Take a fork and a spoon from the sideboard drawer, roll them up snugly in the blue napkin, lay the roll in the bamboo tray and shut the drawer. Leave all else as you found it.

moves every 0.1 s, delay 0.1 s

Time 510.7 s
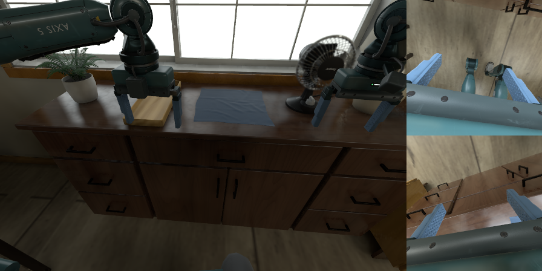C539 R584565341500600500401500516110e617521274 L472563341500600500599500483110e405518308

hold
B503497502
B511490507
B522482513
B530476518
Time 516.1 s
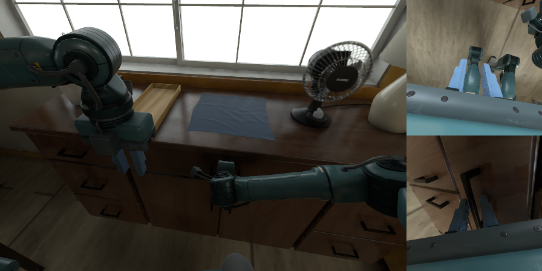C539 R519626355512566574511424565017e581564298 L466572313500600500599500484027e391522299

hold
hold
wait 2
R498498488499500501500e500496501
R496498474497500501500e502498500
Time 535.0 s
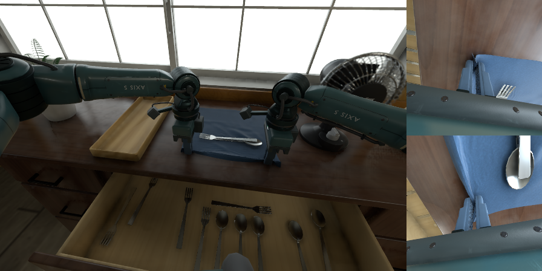C539 R547596343500600501517499599004e602547292 L490597353500600501517499599006e423531320

hold
hold
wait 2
R498498489 L498498489
R496492476 L496493475
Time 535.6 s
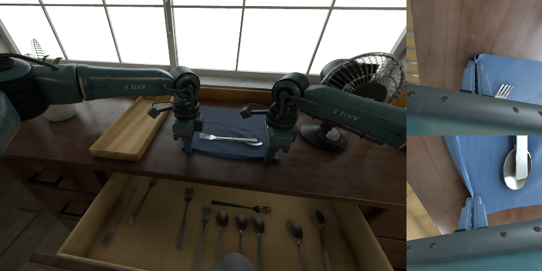C539 R547596344500600501517499599002e602547292 L491597354500600500517500599002e423531320

R494491465 L494491464
R494494459 L494494459
R494498458499499500500 L494498457e485493493
R493499458 L494499457e486492493
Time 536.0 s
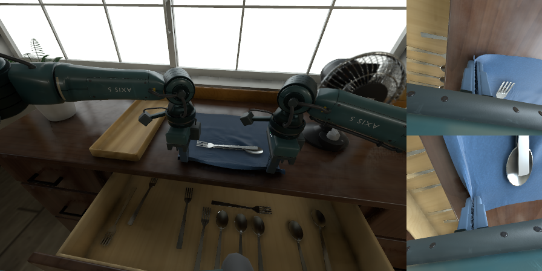C539 R545593330500600501517499599002e607547288 L488594339500600501517499599002e416529317

R493498458 L493498457499499500500
R494496463 L494496463
R498484489 L498483489
R503473519 L503473519
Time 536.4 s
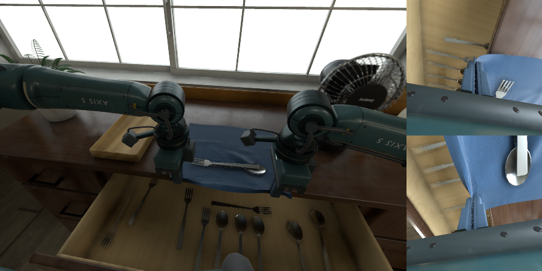C539 R542593313500600501516499599002e611547284 L485594322500600500516500599002e411527314

R506476541 L506477541
R508489548 L507489548
R507505545 L507505544
R506517537 L506517537e516507508
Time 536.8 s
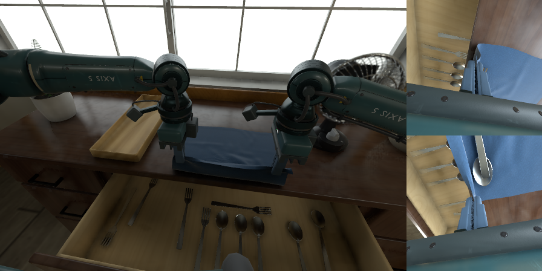C539 R544584326500600499516501599002e608543287 L487585335500600499516501599002e414525316

R505525530 L504525530
R504527524501500500514 L503526524501500500514
R503518514 L502517513
L501506505
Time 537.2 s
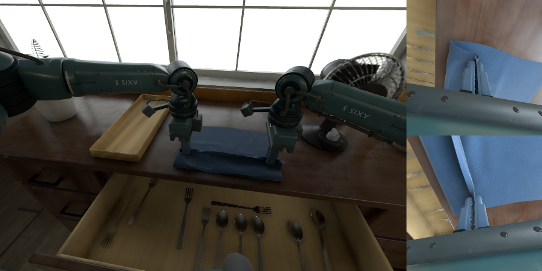C539 R546593339500600499516501599008e603547291 L490594349500600499516501599003e421529319

hold
R500500502 L500500502
R502500515 L502500515
R504500530500500500526 L505500529500500500526
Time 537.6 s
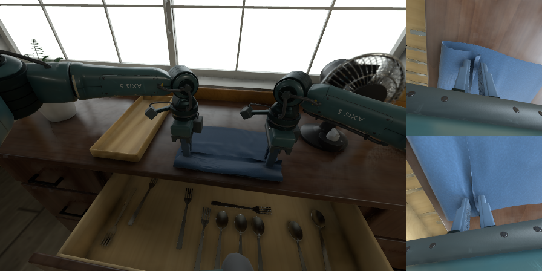C539 R547595341500600500516500599016e603547291 L490595350500600500516500599016e421530319

R506498539 L506498538
R507494542 L506494542
R507491543 L506491543
R507491543 L507491543
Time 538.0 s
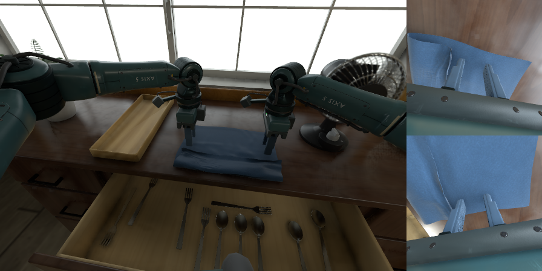C539 R549594356500600499516501599038e594546296 L492594365500600499516501599039e431532322

R506492539 L506492538501500500500
R505493534 L505493533
R504493528 L504494528
R503496516 L503496517
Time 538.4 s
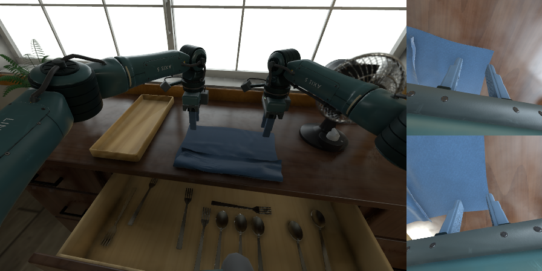C539 R552590372499600499516501599042e578542303 L495591382500600499516501599042e447534323

R501499505
hold
hold
R500511499 L499511499
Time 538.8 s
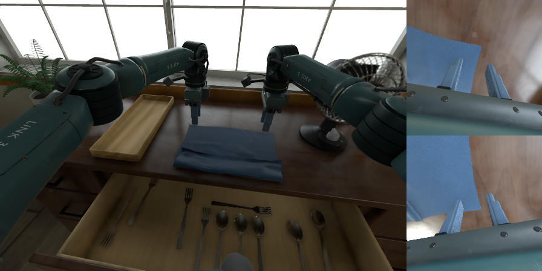C539 R552589377500600499516501599042e571540304 L496590386500600500516500599042e454535323

R500521498 L499521498
R500522498 L500523499
R500515499500500500492 L501515500500500500492
R499508498 L500507498
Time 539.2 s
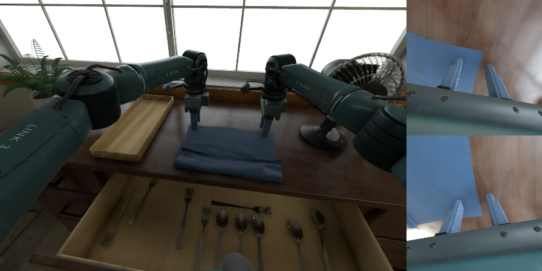C539 R552596376500600500516500599042e573544304 L495596385500600500516500599042e452538323

R499505498500500500483 L500504497500500500488
R500504498 L500504497
R500505498500500500492 L499504498500500500492
R500505497 L499504497
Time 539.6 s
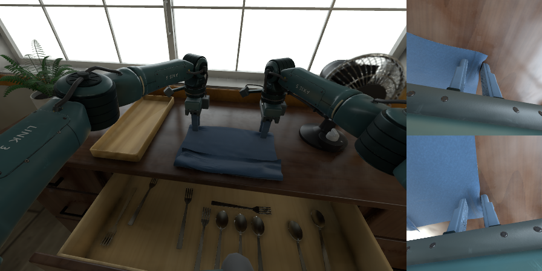C539 R552597375500600500516500599025e575545304 L496597385500600500516500599025e451538324

R500505497500500500491 L499504498500500500491
R500505497 L499504497
R500505498 L499504498
R500505497500500500495 L499504497500500500495
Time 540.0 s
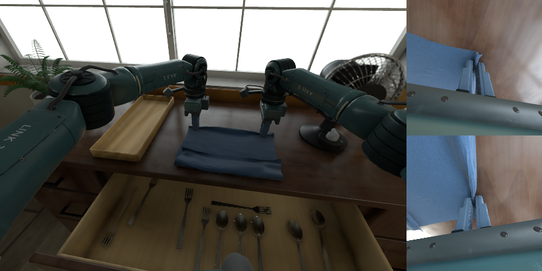C539 R552597374500600500516500599008e577545303 L495597383500600500516500599008e449538324

R500505496 L499505497
hold
hold
hold
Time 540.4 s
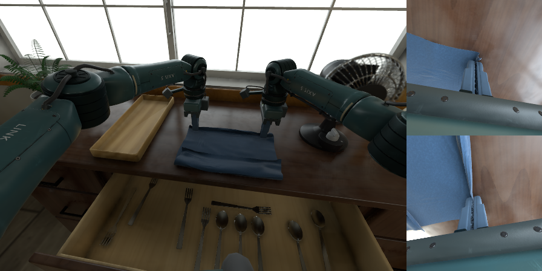C539 R552597373500600501516499599002e579545303 L495597382501600501516499599002e447537324

R499493492 L498493491
R498481484 L497481482
R496471473 L496471472
R494471463 L495470462e467476494
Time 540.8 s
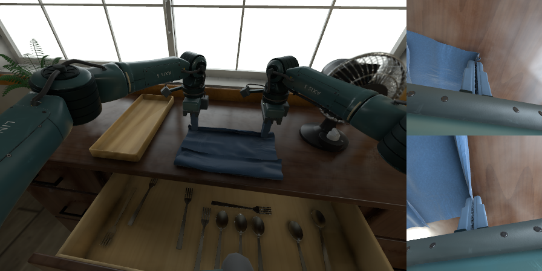C539 R551593369500600500516500599002e583544301 L494594378500600500516500599002e442534323

R494474459 L493474457e465477491
R493477457 L492477455
R492483455 L493483453
R492490453 L493489451
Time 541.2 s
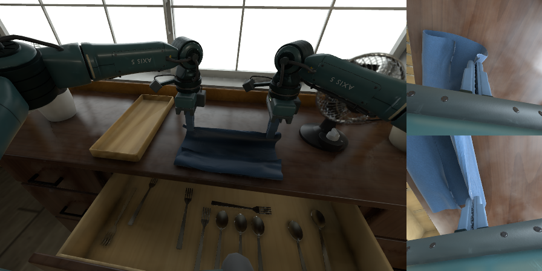C539 R549582353500600501516499599002e596540295 L492582361500600501516499599002e427525320

R493498452 L492498450
R492505451 L492506451
R492511452 L493512451
R492515454 L493515452e484501493
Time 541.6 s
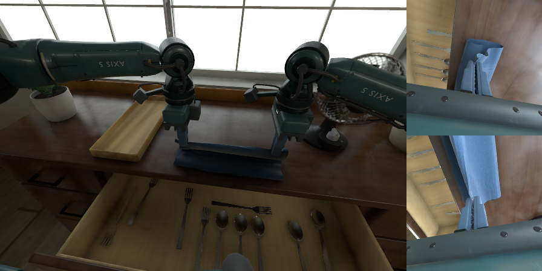C539 R545580332500600501516499599002e606541289 L488581340500600501516499599002e416523316

R492516456 L493516455e487501494
R493517459 L494517459e491503496
R495517467499500500500 L495517466e494505498
R496515475499500500516 L496516474499500500516e496505499
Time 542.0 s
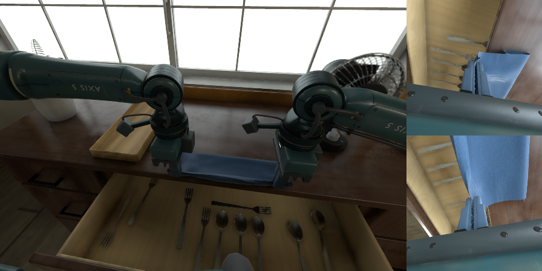C539 R542587313500600501516499599002e611545284 L485588321500600501516499599002e410524313

R497510486 L498510486
hold
R500500500
R500498503499500500540 L500498503500500500524
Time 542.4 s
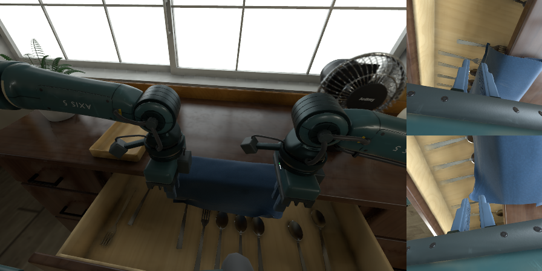C539 R541591306500600500516500599016e612547283 L484592314500600500516500599018e409525313

R498487516500500500540 L498487516
R493478530500500500535 L493476531
R481483535 L482480539
R470494534 L471490540
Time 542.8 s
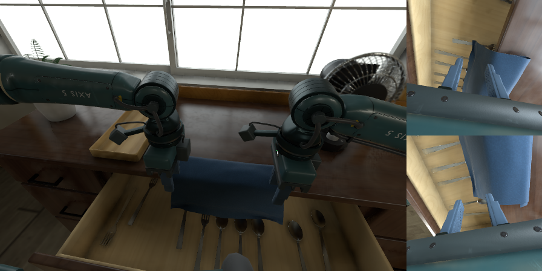C539 R540586313500600500516500599045e609545286 L483586320500600500516500599042e408524312

R465501533 L466496539
R464502533 L465497539
R465502533 L465497539e487502491
R467502531 L467497537
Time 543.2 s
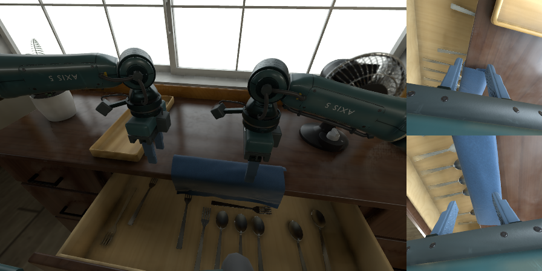C539 R528585325500600499516501599062e593543297 L471583335500600500516500599042e400526307

R479502519 L479498523
R492501507
hold
L501499500
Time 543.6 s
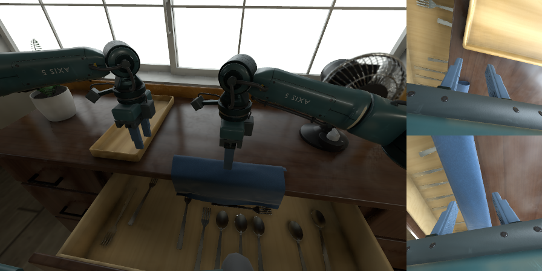C539 R517586335500600499516501599062e583543301 L460582348500600500516500599042e397527305

hold
hold
hold
hold
